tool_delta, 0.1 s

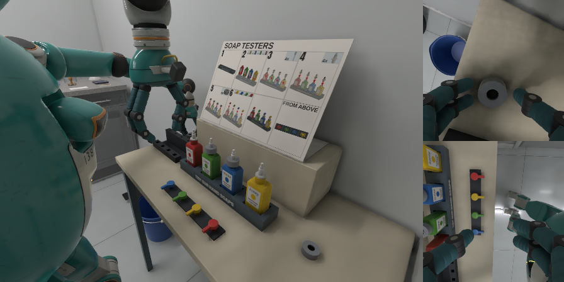R -101 153 366, -1 100 0, -70 -1 -72, 49, tips 0 -33 145, 12 32 147, -12 32 146. L -109 405 907, 1 100 -1, 88 -1 -48, 49, tips 0 33 146, 12 -33 147, -12 -32 146. Base. Camera 427, 0 44 90, 100 0 0

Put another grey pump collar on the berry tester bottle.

R500500500500500500501t500500500i500500500m500500500 L500501504500500500501t500500500i500500500m500500500 B500500500
